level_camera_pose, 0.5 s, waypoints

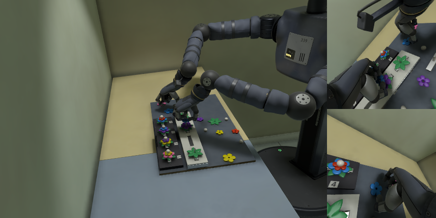R -34 638 1150, 0 100 0, -94 0 35, 26, tips 16 18 107, 16 75 107, 6 43 74, -10 40 66, -22 39 59. L 36 607 960, 1 100 0, 97 -1 -23, 9, tips 17 -29 107, 18 -62 108, 6 -44 71, -10 -41 63, -21 -40 57. Camera 667, -5 49 87, 100 9 0
R491660537500600500406500535026t500500500i500500500m500500500r500500500l500500500 L509652490501600500597499477009t500500500i500500500m500500500r500500500l500500500

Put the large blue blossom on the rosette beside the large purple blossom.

R492662538500600500406500535026t499500501r500501500 L509653490500600500598499480007t500499499i500503499
